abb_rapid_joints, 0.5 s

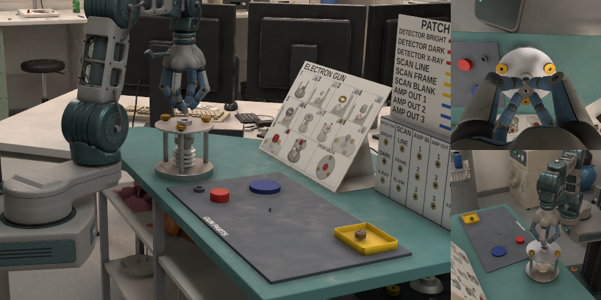R joints -42 -9 8 92 0 80 -11, 411 390 196, 0 0 -100, 48 88 0, 25, tips 0 -22 156, 22 0 156, 0 22 156, -22 0 156. Torso joints 585. Base. Camera 217 -1446 625, 16 94 -29, 99 -16 2
MoveAbsJ [-42.1,-8.6,7.7,92.4,0.3,79.8,-11.0], vmax, fine, tool0;
g_MoveTo 25.2;
Set_thumb [0.0,-22.1,156.1];
Set_index [22.4,0.0,155.9];
Set_middle [0.0,22.2,156.0];
Set_ring [-22.0,0.0,155.5];
Set_torso [585.1];
Set_base [0.0,0.0,0.0];

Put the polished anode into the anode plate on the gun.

MoveAbsJ [-41.9,-8.8,7.9,95.6,0.1,76.3,-10.7], vmax, fine, tool0;
g_MoveTo 10.5;
Set_thumb [0.0,-10.2,150.9];
Set_index [3.8,0.0,146.3];
Set_middle [0.0,2.5,146.2];
Set_ring [-5.2,0.0,147.5];
Set_base [-0.1,0.0,0.0];
